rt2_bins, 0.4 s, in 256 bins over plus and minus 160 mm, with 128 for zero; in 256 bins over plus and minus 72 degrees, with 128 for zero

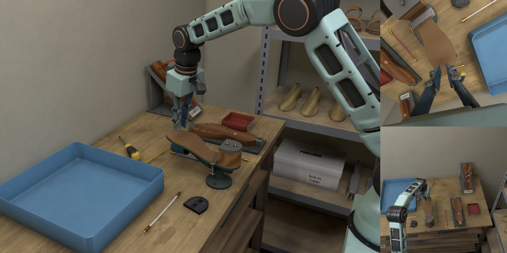R 615 -170 177, 16 -11 -98, 26 96 -6, 17. Base. Camera 127 677 657, 42 -79 -45, -88 -47 0

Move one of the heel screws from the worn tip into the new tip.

0 54 129 136 133 137 142 223 128 128 128
